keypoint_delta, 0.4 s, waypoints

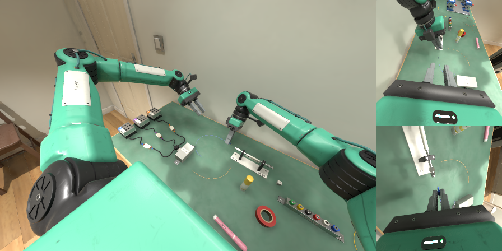R 196 477 404, -31 87 -37, -56 -48 -67, 8. L 64 378 513, 62 57 -53, -65 1 -76, 23. Base. Camera 554, 0 68 74, 100 0 0

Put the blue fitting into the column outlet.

R503506503497497495506505506 L500500500 B500500500
